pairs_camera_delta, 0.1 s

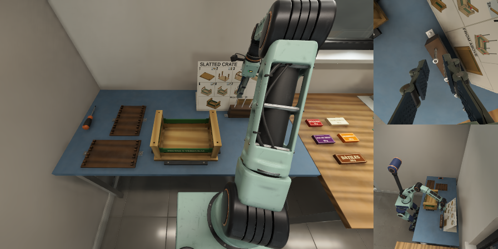R 289 -176 766, 0 61 79, 26 -77 59, 28. Base. Head 0 53. Camera 688, 0 -61 -79

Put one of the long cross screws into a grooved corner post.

position x=-1 y=+10 z=+13 | base forward=+0 left=+0 turn_left=+0.0
